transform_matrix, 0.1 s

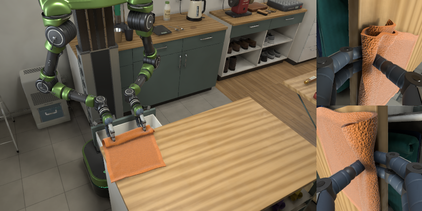R 392 -102 825, 70 -1 -71, -71 0 -70, 9, tips 0 -14 144, 12 13 146, -12 11 146. L 394 90 825, 70 -1 -71, 71 0 70, 6, tips 0 11 144, 12 -12 146, -12 -12 146. Base. Camera 1425 -376 1901, -69 37 -62, 46 89 2
right matrix: -0.011 -0.714 0.700 0.392 -1.000 0.005 -0.011 -0.102 0.005 -0.700 -0.714 0.825; gripper: 0.009; thumb: 0.000 -0.014 0.144; index: 0.012 0.013 0.146; middle: -0.012 0.011 0.146
left matrix: 0.006 0.709 0.705 0.394 1.000 -0.003 -0.006 0.090 -0.002 0.705 -0.709 0.825; gripper: 0.006; thumb: 0.000 0.011 0.144; index: 0.012 -0.012 0.146; middle: -0.012 -0.012 0.146
base: 0.000 0.000 0.000

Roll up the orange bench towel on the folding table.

right matrix: -0.010 -0.830 0.558 0.401 -1.000 0.005 -0.011 -0.101 0.006 -0.558 -0.830 0.836; gripper: 0.000; thumb: 0.000 -0.007 0.142; index: 0.012 0.008 0.145; middle: -0.012 0.007 0.145
left matrix: 0.005 0.826 0.563 0.404 1.000 -0.003 -0.005 0.089 -0.003 0.564 -0.826 0.836; gripper: 0.000; thumb: 0.000 0.006 0.142; index: 0.012 -0.009 0.144; middle: -0.012 -0.007 0.145
